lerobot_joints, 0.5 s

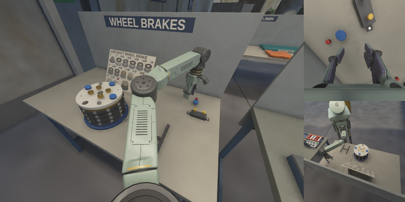R joints -1 103 87 63 79 99 87, 766 -329 91, -1 0 -100, -50 86 1, 56. Torso joints 621. Base. Head -8 40. Camera 240 -12 510, 76 -10 -64, -13 -99 0
{"j1.pos": -0.9, "j2.pos": 103.5, "j3.pos": 86.8, "j4.pos": 62.8, "j5.pos": 79.0, "j6.pos": 99.3, "j7.pos": 86.6, "grip.pos": 47, "t1.pos": 620.7, "forward.pos": 0.0, "left.pos": 0.0, "turn_left.pos": 0.0, "pan.pos": -7.7, "tilt.pos": 40.0}

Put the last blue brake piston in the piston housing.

{"j1.pos": 7.8, "j2.pos": 101.5, "j3.pos": 89.1, "j4.pos": 55.3, "j5.pos": 81.1, "j6.pos": 97.3, "j7.pos": 86.5, "grip.pos": 47, "t1.pos": 620.7, "forward.pos": 0.0, "left.pos": 0.2, "turn_left.pos": 0.0, "pan.pos": -7.7, "tilt.pos": 40.0}
